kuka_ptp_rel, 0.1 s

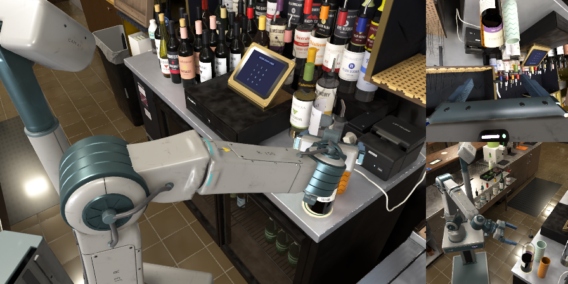R joints -72 2 -39 114 -96 -39 -101, 429 404 342, 23 88 -41, -97 25 0, 110. Torso joints 559. Camera 294 -211 839, -18 75 -64, 98 19 -5

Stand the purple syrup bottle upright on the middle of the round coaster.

PTP_REL {A1 0.05, A2 0.13, A3 -0.01, A4 -0.02, A5 0.15, A6 -0.08, A7 -0.13}
GRIP(110.0)
